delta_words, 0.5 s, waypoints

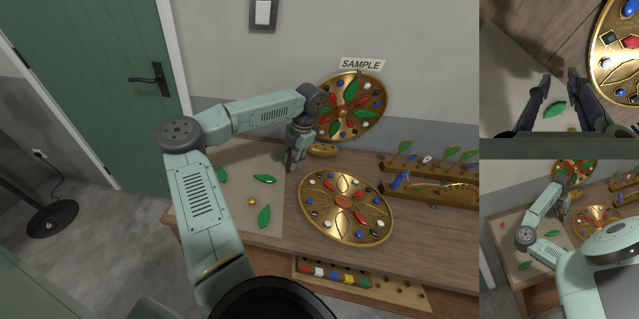R 194 474 476, 0 100 0, 52 0 -85, 30. Base. Camera 1307, 0 70 72, 100 0 0

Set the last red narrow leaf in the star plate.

R left 171 away 93 ccw 6 B500500500
